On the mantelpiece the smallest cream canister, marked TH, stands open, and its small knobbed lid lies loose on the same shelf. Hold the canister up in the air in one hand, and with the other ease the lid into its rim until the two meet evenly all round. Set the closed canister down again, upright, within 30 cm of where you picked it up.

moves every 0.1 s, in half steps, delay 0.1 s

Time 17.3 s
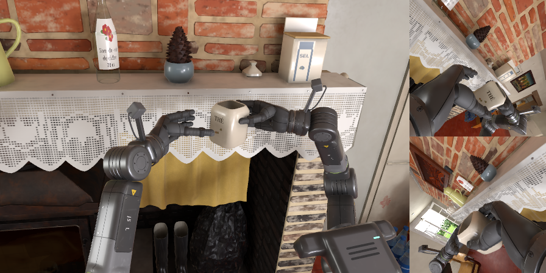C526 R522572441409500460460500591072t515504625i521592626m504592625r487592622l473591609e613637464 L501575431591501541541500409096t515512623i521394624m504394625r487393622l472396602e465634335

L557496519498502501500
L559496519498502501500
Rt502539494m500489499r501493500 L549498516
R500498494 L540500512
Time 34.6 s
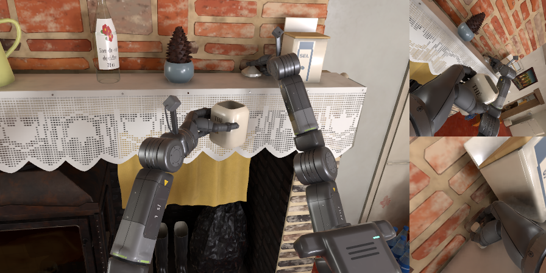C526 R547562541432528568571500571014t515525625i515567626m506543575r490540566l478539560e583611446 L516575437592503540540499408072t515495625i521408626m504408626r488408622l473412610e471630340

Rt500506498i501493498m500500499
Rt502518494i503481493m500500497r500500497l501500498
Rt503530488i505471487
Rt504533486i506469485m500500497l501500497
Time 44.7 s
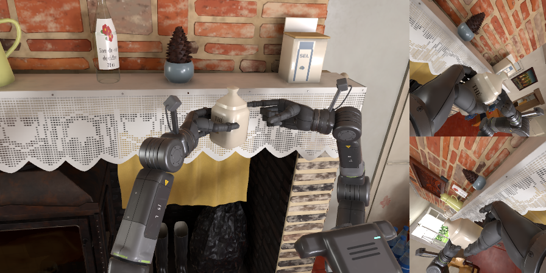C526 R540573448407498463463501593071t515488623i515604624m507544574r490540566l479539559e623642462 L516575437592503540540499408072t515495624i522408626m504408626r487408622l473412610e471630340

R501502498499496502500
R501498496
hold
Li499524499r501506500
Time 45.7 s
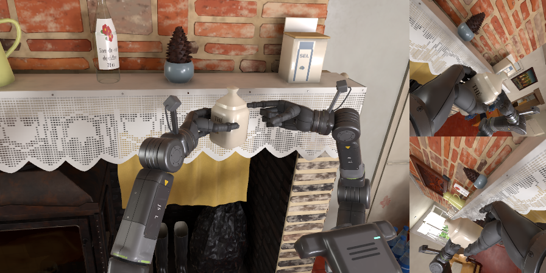C526 R540573448408497460460501592071t515488623i515604624m507544574r490540566l479539559e625645463 L516575437592503540540499408072t515495624i521408626m504408626r487409622l473412610e471630340

Ri505502500m497533546r498517545l500503531
Rm498556542r496549553l496530547
Ri503501500m499550523r496566537l492561536
Rm501531506r500547513l492557515
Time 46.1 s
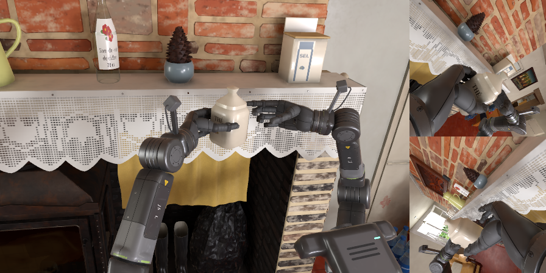C526 R540573448408497460460501592092t515488623i520606624m503583624r487567618l476551601e625645463 L516575437592503540540499408072t515495624i521408626m504408626r487409622l473412610e471630340

Rm500515500r501524500l495538495
Rr501510499l500512495
Rm500504500r500506499l501507496
hold
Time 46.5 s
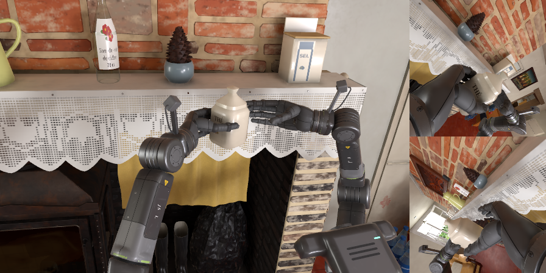C526 R540573448408497460460501592096t515488623i521606624m504606625r488605622l471602604e625645463 L516575437592503540540499408072t515495624i521408626m504408626r487409622l473412610e471630340

hold
R495498494
R486498490
R471498483500498500500
R459496478
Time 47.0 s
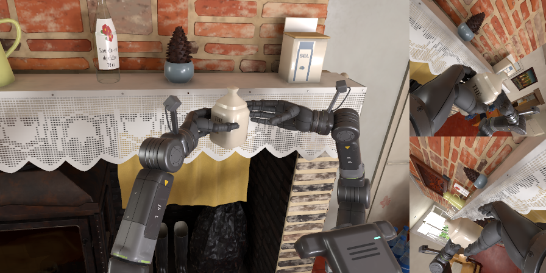C526 R539573448408497460460501592096t515488623i521606624m504606625r488607622l472603603e624644463 L516575437592503540540499408072t515495624i521408626m504408626r487409622l473412610e471630340

R447496474
R442496471
R445496474498500499500
R457494477
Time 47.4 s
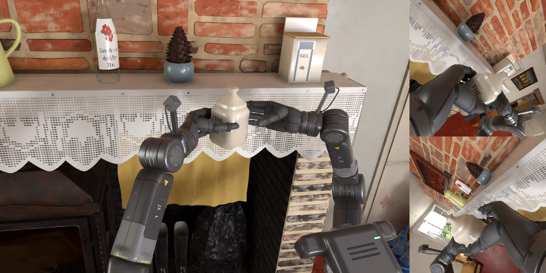C526 R530573444409497460460501591096t515488623i521606624m504606626r488607622l472603603e619641463 L516575437592503540540499408072t515495624i521408626m504408626r487409622l473412610e471630340

R471496483e490486497
R485498487
R494498492
hold
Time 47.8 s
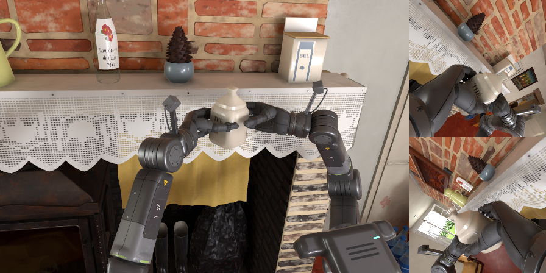C526 R523573441409496460460502591096t515488623i521606624m504606626r488607622l472603603e616637463 L516575437592503540540499408072t515495624i521408626m504408626r487409622l473412610e471630340

Lt501462494i500525499
Rt500502501i500499500m500499500l500499501
Rt500511502i500494502m500494500r500494500l500495503
Rt500517501i500489501m500488500r500488500l500491505
Ri500486501m500489500r500489500
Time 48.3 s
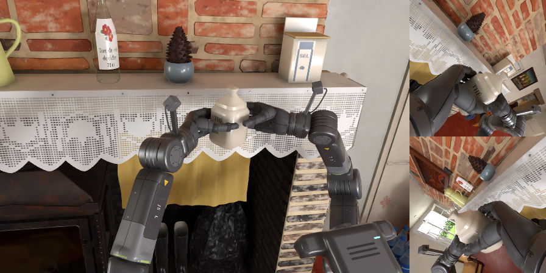C526 R523573441409496460460502591096t515490624i521604625m504605625r488605622l472602604e615637463 L516575437592503540540499408072t515495624i521408626m504408626r487408622l473412610e471630340

Rt500510500i500493500m500489500r500489500l501490504
Rt500501500i500506500m500488500r500488500
Rt500511501i500497501m500499500r500496500l500499500
Rt501528498i500487501m500498500l500502499
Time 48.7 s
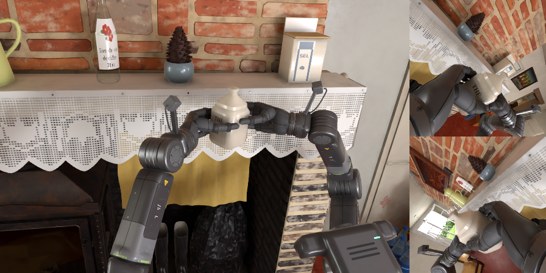C526 R523573441409496460460502591076t516503624i521596626m504592626r488592622l473591609e615637463 L516575437592503540540499408072t515495624i521408626m504408626r487409622l473412610e471630340

Rt502543493i499476500m500495499r500497500
Rt502543491m500491499l499502500
Rm500490499r500494500l499500500
hold
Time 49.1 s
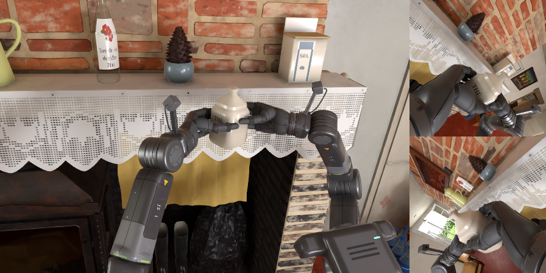C526 R523573441409497459459502591072t516506625i521593626m504593625r487593622l473592608e615637463 L516575437592503540540499408072t515495624i521408626m504408626r487409622l473412610e471630340

Rt502540492
hold
Rt502537493i500483500m501491499 Lt501473498i500517500m501509499r500504500
Rt502535494i500484501 Lt500492500i500505500m500503500r500501500
Rt501534495i500485501m500492500r501494500 Lt500501500i500499500m500499500r500499500l500499500
Rt501532495i500486501r501495500l501499500 Lt500501500i500499500m500499500r500499500l500498500
Ri500486501m500493500 Lt500501500i500498500m500498500r500498500l500498499
Rt500531496 Lt500502500i500498500m500498500r500497500l500497499
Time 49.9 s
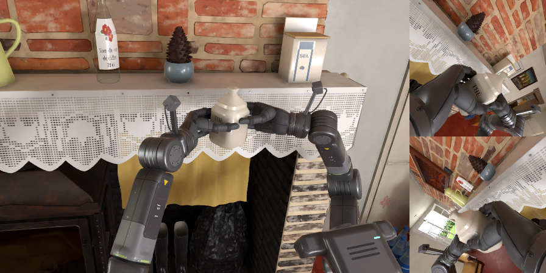C526 R523573441409496459459502591072t516506625i521593626m504593625r487593621l472592608e616637463 L516575437592503540540499408076t515497624i521406625m503406626r487407622l473411609e471630340

Rl500499501 Lt500508500i500494500m500494500r500494500l500492497
Lt500509500i500493500m500491500r500494500l500492497
Rt501532495m501492500 Lt500506500i500495500l500494497
Rt502535494i500484501m501491500r500494501 Li500501500m501499499
